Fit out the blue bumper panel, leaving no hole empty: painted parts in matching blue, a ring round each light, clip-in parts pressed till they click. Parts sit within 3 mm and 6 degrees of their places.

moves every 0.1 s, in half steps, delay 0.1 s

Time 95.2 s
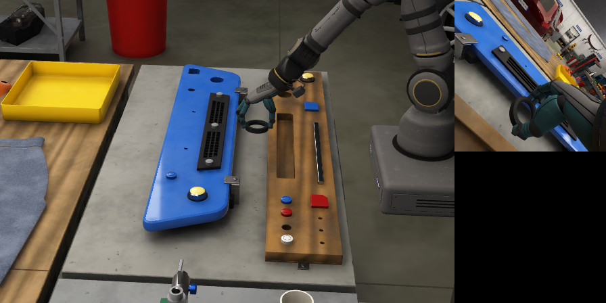C530 R523723663500600500400500505052t513507605i518571605m503571605e601619649

R429500366
R429498366e452518396
R428498364e457526376
R427496362500500500500e464534365
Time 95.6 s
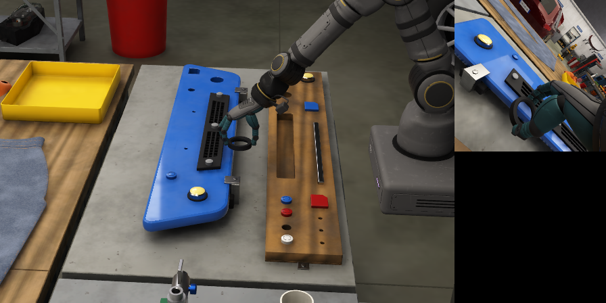C530 R513723645500600500400500505052t513507605i518571605m503571605e594621639

R428494360t499513499e473546365
R429494361
R429494361
R433496370
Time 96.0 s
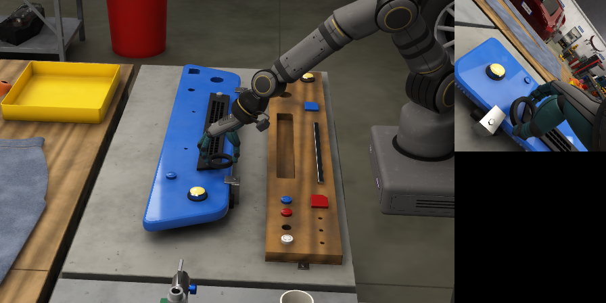C530 R502723624501600500400501505052t512507605i518571605m503571605e588627618

R440500382
R452502405
R466506432
R477506458t501512499m500495499
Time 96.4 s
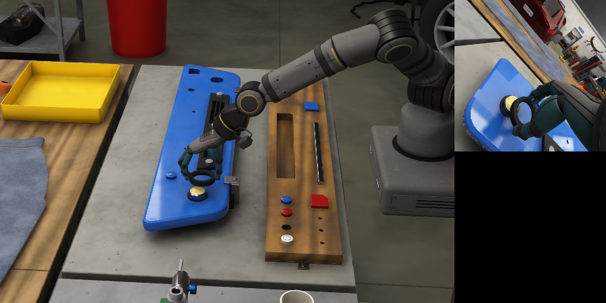C530 R492723605501600500400501505052t512507604i518571605m503571605e586638603

hold
hold
hold
R501500502
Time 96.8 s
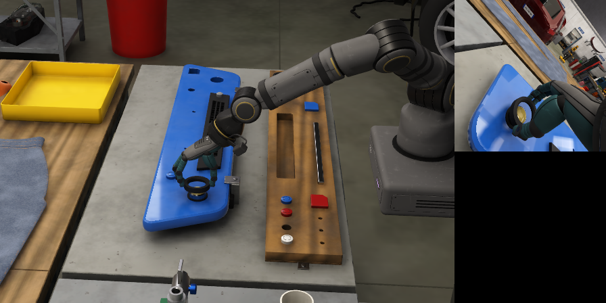C530 R489724599500600500400500505052t512506604i518571605m503571605e585642599

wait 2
R501502502
R501506502
R502512504
R502516504t502513499i499493500
R501520502
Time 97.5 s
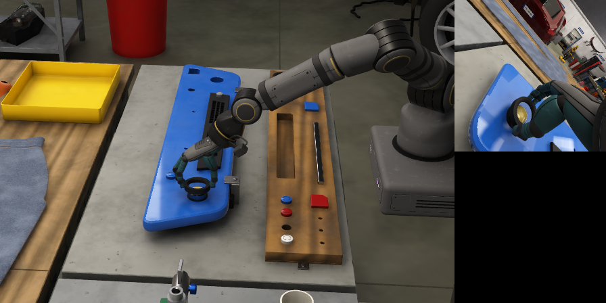C530 R489725599500600500400500505052t512506604i518571605m503571605e585642599

R499520503
R499522503
R501520502
R501514502
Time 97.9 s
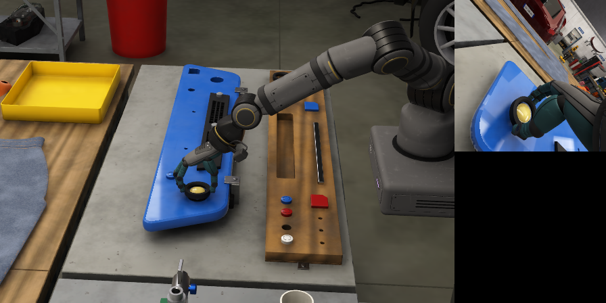C530 R489728599500600500400500505052t514507604i517571605m503571605e584643600

hold
Rt499512499m501495499
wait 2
Rt499506500i500496500m500498500
R499500503t501500500i499500500m499500500
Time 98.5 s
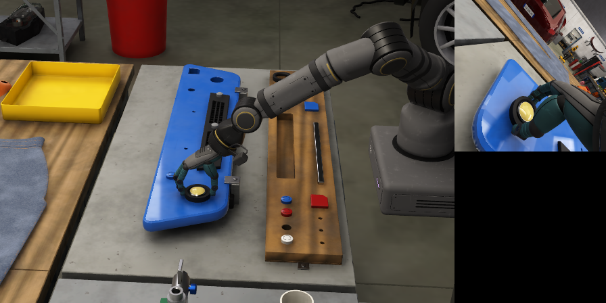C530 R489730599500600500400500505052t514507604i517571605m504571605e583643600

R499498503t500499500i500501500m500501500
R499496503t500499500i500502500m500502500
R501488502t500498500i500502500m500502500
R500482500t500497500i500503500m500503500
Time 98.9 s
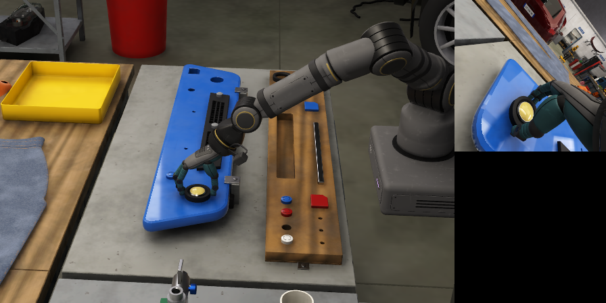C530 R489730599500600500400500505056t514505604i517573605m504573605e583644600

R500480500t499496500i500504500m500504500
R500482500
R500488500
Rt499500500i501500500
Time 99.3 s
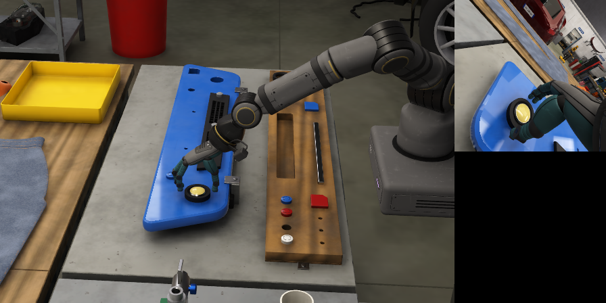C530 R489727599500600500400500505063t514501604i517577605m503576605e584643600

hold
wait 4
R500498504
hold
hold
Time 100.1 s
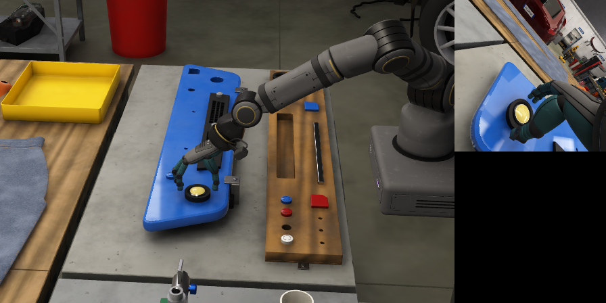C530 R489726599500600500400500505063t513501604i518577605m503577605e585642600

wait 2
Rt500507500i500494500m500494500
Rt500512500i500489500m500488500
Rt500506500i500497500m500498500
Rt501522497i499487499m500493499
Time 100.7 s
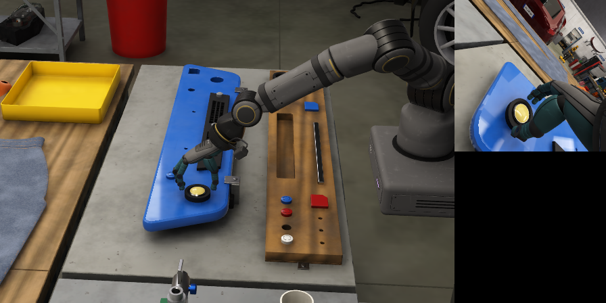C530 R489726599500600500400500505052t513507604i518571605m503571605e585642600

Rt500503500i500496500m500496500
Rt500509499i500493499
Rt499494501i500502500
hold
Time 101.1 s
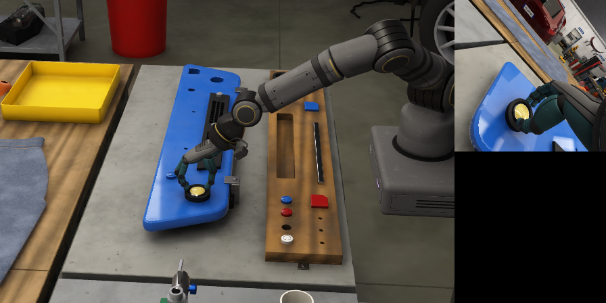C530 R489726599500600500400500505034t513518604i518564605m504566605e585642600

hold
R501500502t500498500
R501502502
hold
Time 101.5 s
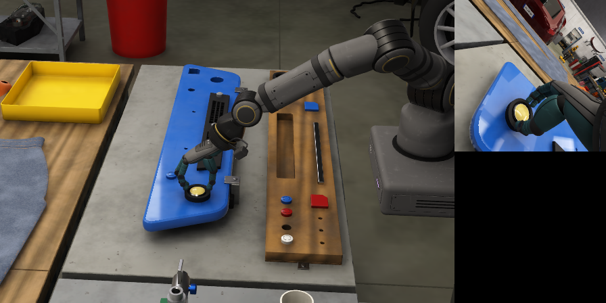C530 R489726599500600500400500505039t512514605i517565605m504565605e585642600

R500508500
R501514502
R500522500
R501530502
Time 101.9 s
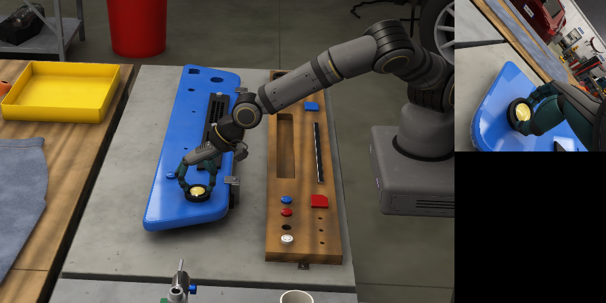C530 R489727599500600500400500505039t512513604i517565605m504565605e584642600

R501536502m500500501
Rm500501501
R501520502
R501496502i500501501
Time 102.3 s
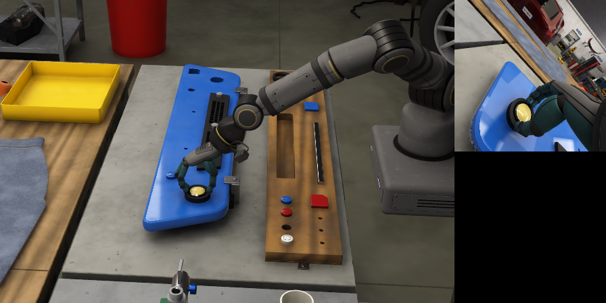C530 R489728599498600499400498506039t512512604i517564605m504564604e584643600

R501482502m500502502
R501482502t501502501
Rt501501500
Rm500500499
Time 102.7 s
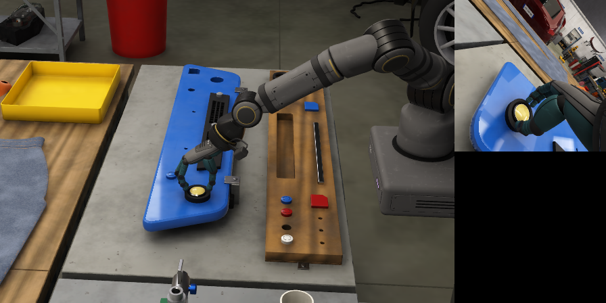C530 R489726599500600500400500505039t513514605i517565606m503566606e585642600

Rm500499499
Rt500499500
R502496504t500497500i500502500m500502500
R508492516t500493500i500506500m500506500
R517486532e512478510
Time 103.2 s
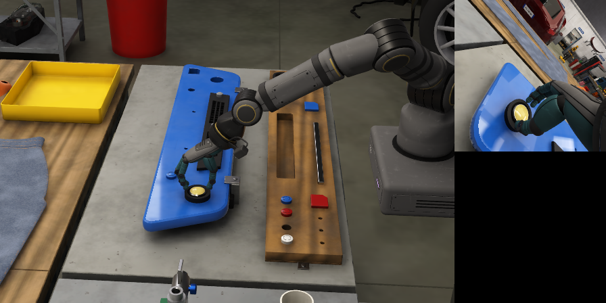C530 R489726599500600500400500505039t513513604i517566606m503566605e585642600

R531488558e515460528
R545490580e517446550
R559496602
R570498615
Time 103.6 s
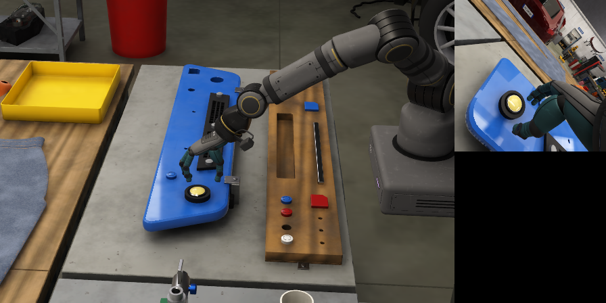C530 R492724604500600500400500505050t513508604i518571606m503571605e587637604

R574500622
R575500623
R572500618
R567500614
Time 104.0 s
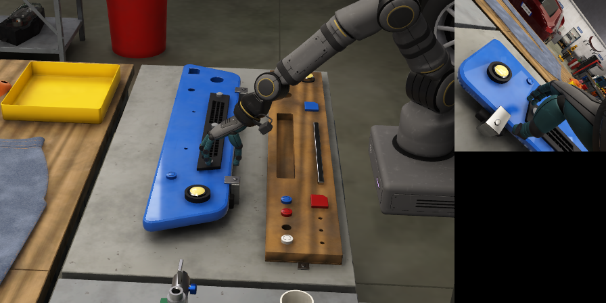C530 R504724624500600499400500506051t513507604i518571606m503571605e590626621

R563498605
R557498599
R554498594
R553500592
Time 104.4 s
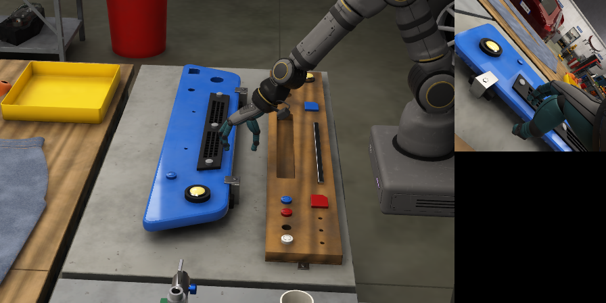C530 R514724641500600500400500505051t513507604i518571606m503571605e595621639

R552500594
R557500599
R562498608
R569498617
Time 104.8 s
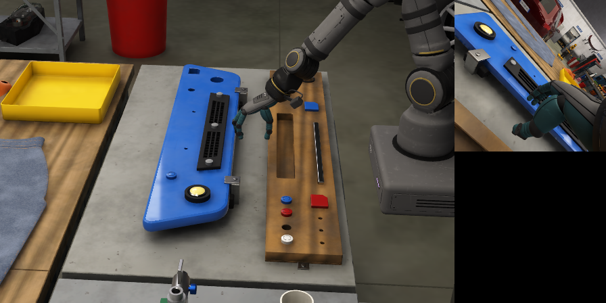C530 R523724655500600500400500505051t513507604i518571606m503571605e602620653

R573498624
R574500626e566508548
R575500628
R575500628
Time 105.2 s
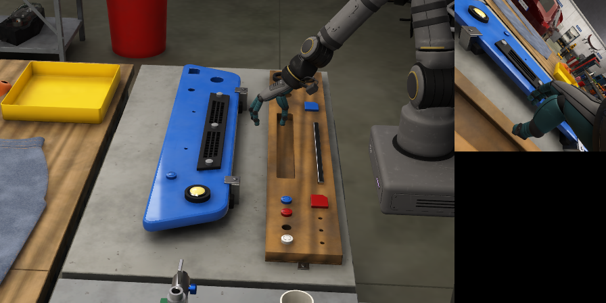C530 R532724671500600500400500505051t513507604i518571606m503571605e613621663

R576500627
R576500625
R576500625
R575500623
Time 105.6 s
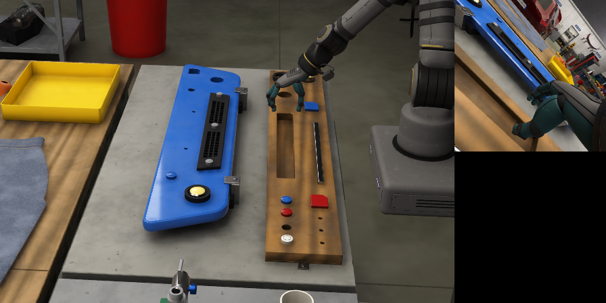C530 R545724694500600500400500505051t513507604i518571606m503571605e621622668

R576504625
R574510622
R565524610
R555534591
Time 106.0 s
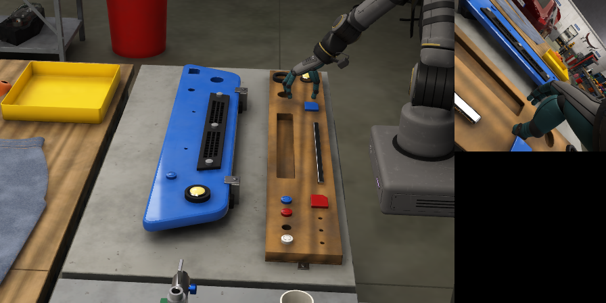C530 R557724713500600499400500505051t513507604i518571606m503571605e626626674

R536542560
R521542534
R508530514
hold
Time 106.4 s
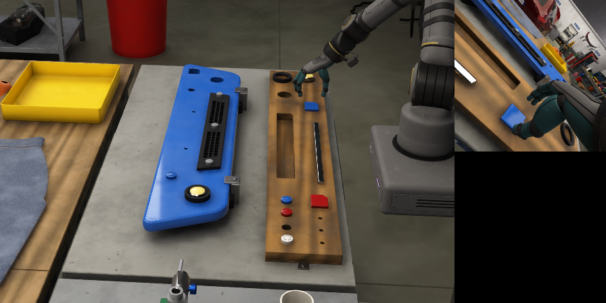C530 R565730725500600499400500505051t513507604i518571606m503571605e629632681

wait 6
R497500499
hold
hold
hold
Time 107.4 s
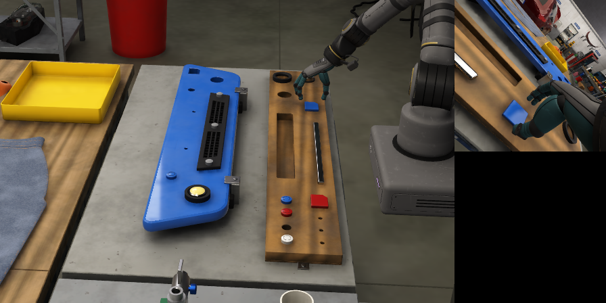C530 R565732726500600500400500505051t513507604i518571606m503571605e629633683

R498506496
R499514494
R499528494
R499534494
R500532496
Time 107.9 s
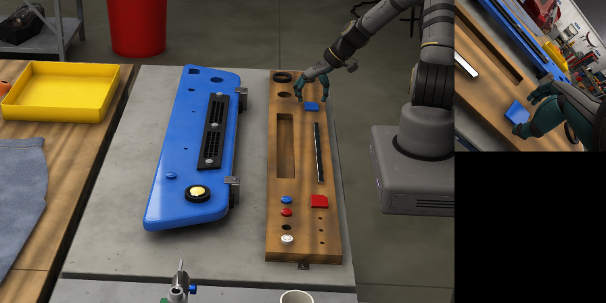C530 R565733725500600500400500505051t513507604i518571606m503571605e629634684

R498522496
R499512498
hold
hold
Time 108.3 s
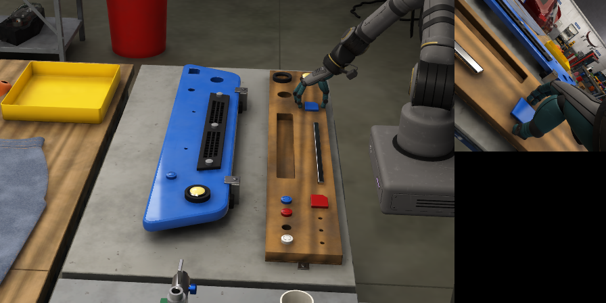C530 R565738725500600500400500505051t513507604i518571606m503571605e630637686

hold
Rt500506500i500496500m500495500
hold
Rt500506500i500496500m500495500
Rt500505500i500496500m500495500
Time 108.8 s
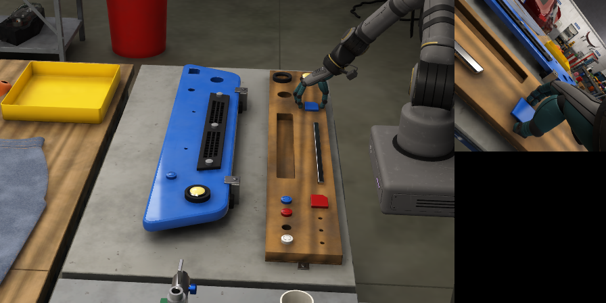C530 R565738725500600500400500505045t513511604i518569606m504568605e630637686

R500502500502500499500i500495500m500495500
Rt500504500m500495500
Rt500499500i500495500m499500500
Ri500495500m500501500
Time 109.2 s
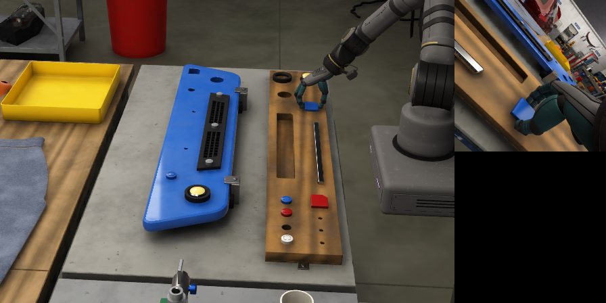C530 R565738725500600500400500505038t513514605i518567606m503563605e630637686

Ri500494500
Ri500494500
Ri500493500
Ri500492499
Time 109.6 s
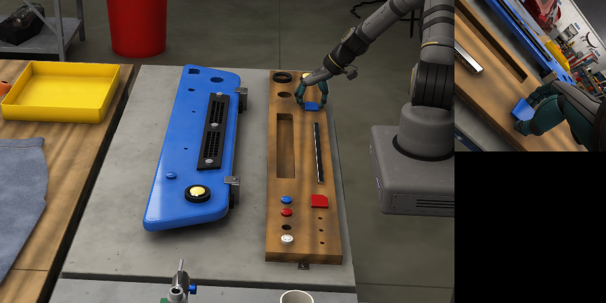C530 R565738725500600501400500505038t513513605i518564606m503564605e630637686

Rt500501500i500497499
Rt500506500i500496499m500498500
Rt500510499i500494499m500497499
Ri500493499
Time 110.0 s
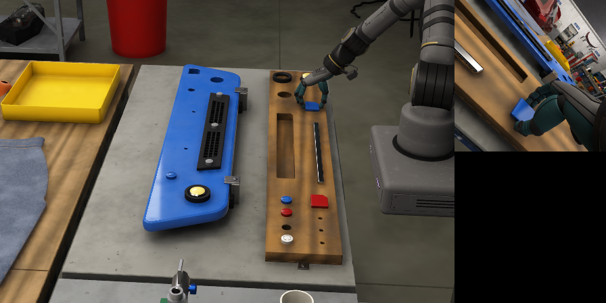C530 R565738725500600501400500505038t513512605i518562606m503564605e630637686

R497496499t500509499i500492499m500497500
R499486498
R496466497t501509499
R494440497
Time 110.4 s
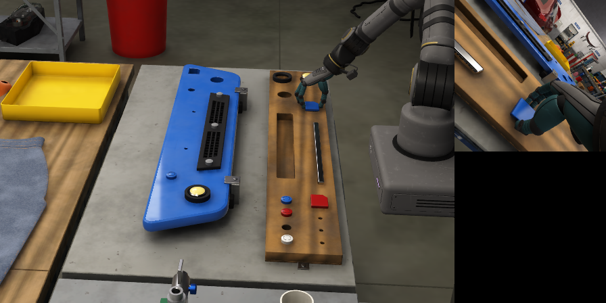C530 R565737725500600500400500505035t513514605i518561606m503562605e630636685

R473424487
R439420471
R405434453
R380458439
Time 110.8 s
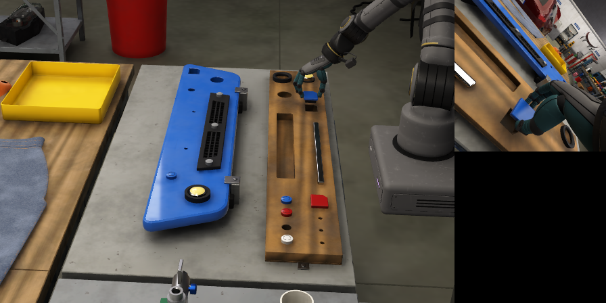C530 R562727723500600501400500505035t513514605i518561606m503562606e627630679

R367480433
R362492428
R360496429
R360498427
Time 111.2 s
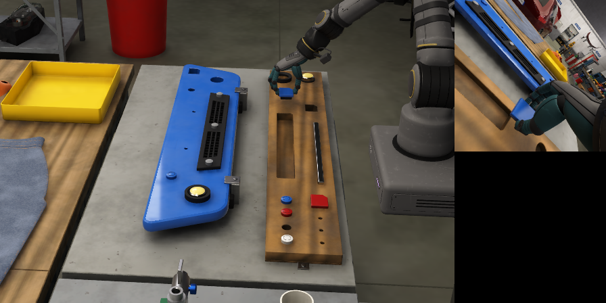C530 R542722713500600500400500505035t513514605i518561606m503562606e617628676

R360500429
R360500429
R360500427
R360498427
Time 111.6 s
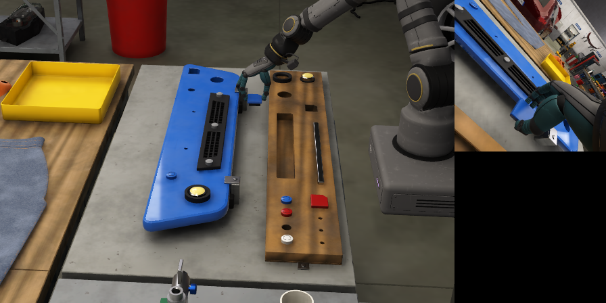C530 R520722702501600500400501505035t513514605i518561606m503562606e603629674

R360500427
R360498427t502509499m500498499
R365500429
R374500433
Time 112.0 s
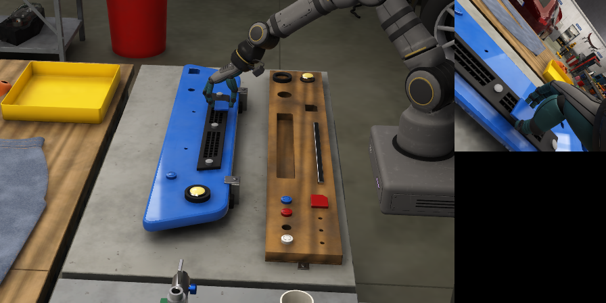C530 R498722691501600500400501505035t513514605i518561606m503562606e587634668

R389500441
R411498452
R437498468
R466498482
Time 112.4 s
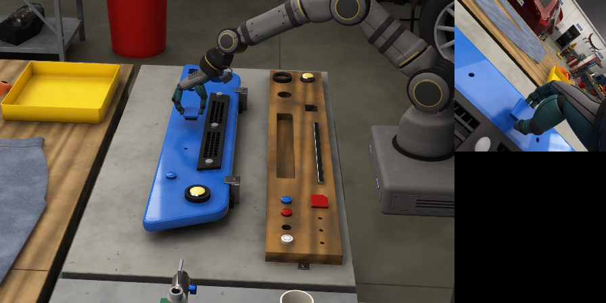C530 R480722682501600500400501505035t514514605i518561606m503562605e574643661

hold
hold
hold
hold
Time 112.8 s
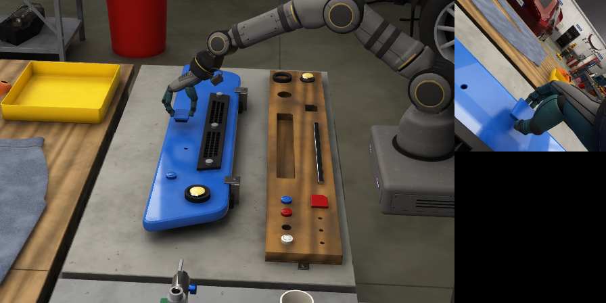C530 R476722679500600500400500505035t514514605i518561606m503562605e571646659

hold
hold
R501500502
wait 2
B500498500
B500491500
B500479500
R502500504498500501500 B500467500
